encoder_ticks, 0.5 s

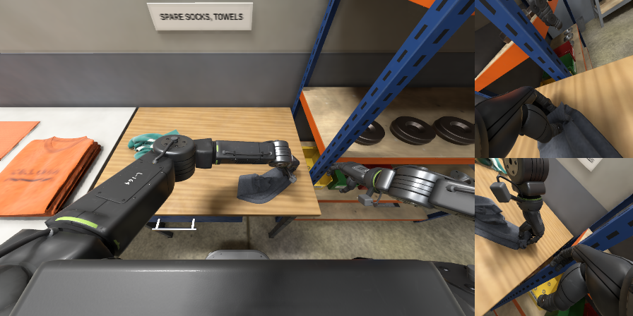R joints 34 103 -66 138 36 -29 54, 361 -331 928, 5 1 -100, 96 26 5, 50, tips 12 8 104, 20 71 105, 6 71 105, -9 34 56, -18 33 50. L joints 67 -5 -98 74 51 -49 35, 446 -205 833, -4 6 -100, -55 83 7, 3, tips 12 -30 103, 19 -46 105, 4 -46 105, -8 -36 48, -18 -35 43. Torso joints 746. Base. Head 0 55. Camera 124 -3 1405, 57 0 -82, 0 -100 0
2430,3223,1299,3619,2458,1714,2667,50,12,8,104,20,71,105,6,71,105,-9,34,56,-18,33,50,2815,1986,927,2888,2627,1485,2447,3,12,-30,103,19,-46,105,4,-46,105,-8,-36,48,-18,-35,43,746,0,0,2048,2048,2674

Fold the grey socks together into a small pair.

2431,3224,1299,3621,2459,1713,2667,50,12,8,104,20,71,105,5,71,105,-9,34,56,-18,33,50,2805,2019,957,2944,2594,1467,2451,0,15,-50,95,17,-34,100,4,-35,99,-8,-36,48,-18,-35,43,745,0,0,2048,2046,2673
